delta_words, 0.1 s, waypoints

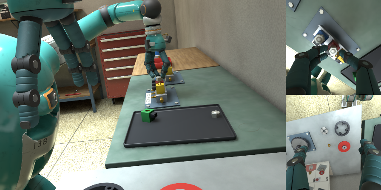R -112 79 313, 0 100 0, 18 0 98, 126, tips 0 -75 146, 12 74 147, -12 74 147. L 31 220 945, 0 100 0, 62 0 -78, 28, tips 0 23 145, 12 -22 147, -12 -22 147. Base. Camera 317, -4 30 95, 99 13 0

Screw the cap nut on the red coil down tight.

L down 1 away 1 ccw 30 close 1t500499500i500500500m500500500 B500500500
